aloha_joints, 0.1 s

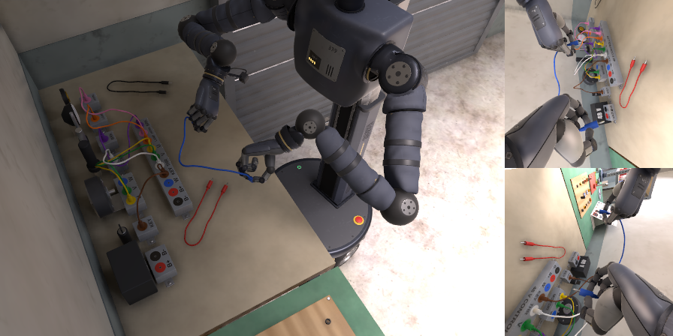R joints 52 44 -52 135 32 -79 -9, 509 -127 235, 66 -29 -70, 41 91 0, 1, tips 18 34 106, 20 56 108, 7 45 63, -10 43 56, -22 42 51. L joints 46 40 -45 135 31 -82 -15, 509 127 235, 66 29 -70, -41 91 0, 2, tips 17 -34 106, 18 -56 108, 7 -45 63, -10 -43 56, -22 -42 51. Torso joints 760. Base. Camera 917 617 1214, -37 -43 -82, -76 65 0
[0.802, 0.702, -0.784, 2.349, 0.534, -1.437, -0.261, 0.02, 0.017, -0.034, 0.106, 0.018, -0.056, 0.108, 0.007, -0.045, 0.063, -0.010, -0.043, 0.056, -0.022, -0.042, 0.051, 0.902, 0.773, -0.902, 2.352, 0.555, -1.379, -0.164, 0.01, 0.018, 0.034, 0.106, 0.020, 0.056, 0.108, 0.007, 0.045, 0.063, -0.010, 0.043, 0.056, -0.022, 0.042, 0.051, 0.760, 0.000, 0.000, 0.000]

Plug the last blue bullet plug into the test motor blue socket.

[0.801, 0.703, -0.782, 2.348, 0.537, -1.435, -0.262, 0.00, 0.018, -0.042, 0.103, 0.020, -0.049, 0.105, 0.007, -0.045, 0.063, -0.011, -0.042, 0.056, -0.022, -0.042, 0.051, 0.903, 0.771, -0.903, 2.351, 0.555, -1.380, -0.164, 0.00, 0.019, 0.041, 0.102, 0.020, 0.048, 0.103, 0.007, 0.045, 0.063, -0.010, 0.043, 0.056, -0.021, 0.041, 0.052, 0.760, 0.000, 0.000, 0.005]
